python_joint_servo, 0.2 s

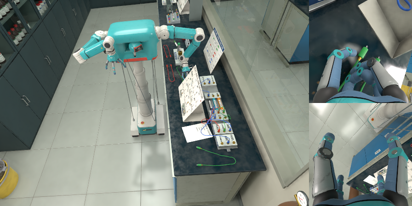R joints 86 40 -46 103 99 -115 -8, 401 -120 1290, 0 0 -100, 0 100 0, 126, tips 0 -73 123, 72 0 123, 0 72 123, -72 0 123. L joints 1 85 -97 116 117 61 147, 138 487 865, 70 8 -71, 70 10 71, 0, tips 0 -18 96, 20 0 123, 0 17 68, -20 0 123. Torso joints 615. Base. Camera 1650 225 2226, -67 -4 -74, 3 100 -8
right.servo_j([1.497, 0.694, -0.809, 1.789, 1.729, -2.004, -0.133])
right.gripper.move(0.126)
right.move_thumb(0.000, -0.073, 0.123)
right.move_index(0.072, 0.000, 0.123)
right.move_middle(0.000, 0.072, 0.123)
right.move_ring(-0.072, 0.000, 0.123)
left.servo_j([0.011, 1.482, -1.693, 2.018, 2.044, 1.063, 2.562])
left.gripper.move(0.000)
left.move_thumb(0.000, -0.018, 0.096)
left.move_index(0.020, 0.000, 0.123)
left.move_middle(0.000, 0.017, 0.068)
left.move_ring(-0.020, 0.000, 0.123)
torso.move(0.615)
base.move(0.000, 0.000, 0.000)

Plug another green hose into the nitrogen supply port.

left.servo_j([0.009, 1.470, -1.691, 2.004, 2.045, 1.061, 2.563])
left.move_thumb(0.000, -0.023, 0.085)
left.move_index(0.020, 0.000, 0.124)
left.move_middle(0.000, 0.018, 0.079)
